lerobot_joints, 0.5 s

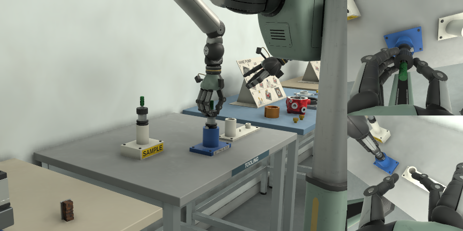R joints 55 71 -76 126 -32 -9 161, 488 -140 1100, 39 63 -67, 85 -53 0, 28, tips 0 -23 144, 23 103 129, 0 22 146, -23 102 130. L joints 103 13 -129 107 -53 2 -84, 458 68 1015, 0 0 -100, 10 -99 0, 38, tips 0 26 145, 23 -21 145, 0 -30 147, -23 -21 146. Torso joints 922. Base. Camera -870 998 1369, 85 -48 -22, -50 -87 0
{"right_j1.pos": 54.6, "right_j2.pos": 70.6, "right_j3.pos": -75.7, "right_j4.pos": 126.1, "right_j5.pos": -32.3, "right_j6.pos": -9.3, "right_j7.pos": 160.8, "right_grip.pos": 22, "right_thumb_x.pos": 0.0, "right_thumb_y.pos": -23.3, "right_thumb_z.pos": 144.3, "right_index_x.pos": 23.0, "right_index_y.pos": 102.7, "right_index_z.pos": 129.0, "right_middle_x.pos": 0.0, "right_middle_y.pos": 22.2, "right_middle_z.pos": 146.2, "right_ring_x.pos": -23.0, "right_ring_y.pos": 102.3, "right_ring_z.pos": 129.5, "left_j1.pos": 103.2, "left_j2.pos": 13.2, "left_j3.pos": -128.7, "left_j4.pos": 106.8, "left_j5.pos": -52.6, "left_j6.pos": 2.3, "left_j7.pos": -83.9, "left_grip.pos": 30, "left_thumb_x.pos": 0.0, "left_thumb_y.pos": 25.8, "left_thumb_z.pos": 144.6, "left_index_x.pos": 23.0, "left_index_y.pos": -21.1, "left_index_z.pos": 145.2, "left_middle_x.pos": 0.0, "left_middle_y.pos": -29.9, "left_middle_z.pos": 146.9, "left_ring_x.pos": -23.0, "left_ring_y.pos": -20.6, "left_ring_z.pos": 145.6, "t1.pos": 921.8, "forward.pos": 0.0, "left.pos": 0.0, "turn_left.pos": 0.0}

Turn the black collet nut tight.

{"right_j1.pos": 54.6, "right_j2.pos": 70.7, "right_j3.pos": -75.7, "right_j4.pos": 126.1, "right_j5.pos": -32.3, "right_j6.pos": -9.3, "right_j7.pos": 160.8, "right_grip.pos": 22, "right_thumb_x.pos": 0.0, "right_thumb_y.pos": -23.4, "right_thumb_z.pos": 144.3, "right_index_x.pos": 23.0, "right_index_y.pos": 102.7, "right_index_z.pos": 128.9, "right_middle_x.pos": 0.0, "right_middle_y.pos": 22.4, "right_middle_z.pos": 146.2, "right_ring_x.pos": -23.0, "right_ring_y.pos": 101.5, "right_ring_z.pos": 130.1, "left_j1.pos": 104.9, "left_j2.pos": 12.2, "left_j3.pos": -131.3, "left_j4.pos": 107.8, "left_j5.pos": -49.8, "left_j6.pos": 2.8, "left_j7.pos": -146.0, "left_grip.pos": 18, "left_thumb_x.pos": 0.0, "left_thumb_y.pos": 19.0, "left_thumb_z.pos": 142.6, "left_index_x.pos": 23.0, "left_index_y.pos": -20.4, "left_index_z.pos": 145.9, "left_middle_x.pos": 0.0, "left_middle_y.pos": -21.7, "left_middle_z.pos": 145.3, "left_ring_x.pos": -23.0, "left_ring_y.pos": -20.0, "left_ring_z.pos": 145.6, "t1.pos": 922.1, "forward.pos": 0.2, "left.pos": -0.1, "turn_left.pos": 0.0}
